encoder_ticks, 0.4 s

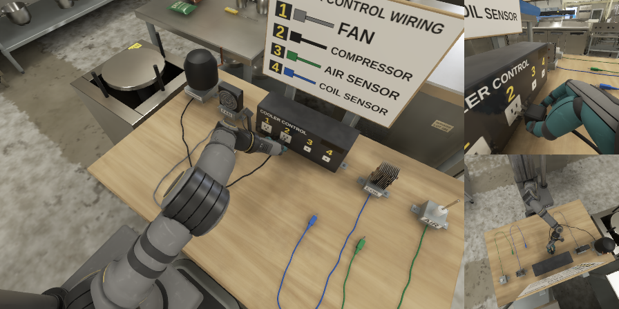R joints 20 52 41 90 75 -64 -3, 647 -23 53, 71 1 -71, 1 -100 0, 12, tips 13 22 104, 13 55 105, 6 38 53. Torso joints 480. Base. Camera 192 -204 706, 43 36 -83, 61 -79 -3
2275,2639,2517,3077,2897,1318,2014,12,13,22,104,13,55,105,6,38,53,480,0,0,2048

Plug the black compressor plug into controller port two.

2262,2659,2513,3034,2902,1321,1987,0,14,37,100,15,42,101,6,37,53,480,0,0,2048
